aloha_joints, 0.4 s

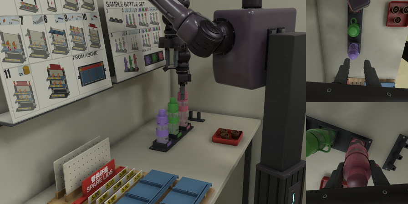R joints 98 21 -112 88 -71 7 108, 510 -89 191, 1 -1 -100, 74 -67 1, 49. L joints 133 21 -114 109 -71 36 106, 428 58 385, 0 1 -100, -94 -35 0, 28. Torso joints 881. Base. Camera -659 1030 632, 75 -59 -28, -63 -78 -3
[2.330, 0.360, -1.991, 1.896, -1.233, 0.621, 1.851, 0.26, 1.711, 0.370, -1.957, 1.531, -1.244, 0.126, 1.891, 0.45, 0.881, 0.000, 0.000, 0.000]

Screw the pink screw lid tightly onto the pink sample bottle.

[2.333, 0.361, -1.990, 1.896, -1.235, 0.625, 1.851, 0.26, 1.665, 0.394, -1.884, 1.521, -1.289, 0.095, 2.682, 0.36, 0.880, 0.000, 0.000, 0.000]
